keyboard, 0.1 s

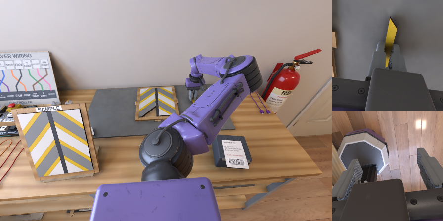R 348 447 -370, 0 100 0, 7 0 -100, 94. L 154 562 668, 0 100 0, 99 0 12, 12. Base. Head 86 45. Camera 593, 0 71 71, 100 0 0

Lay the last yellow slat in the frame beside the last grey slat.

L> r7 x2
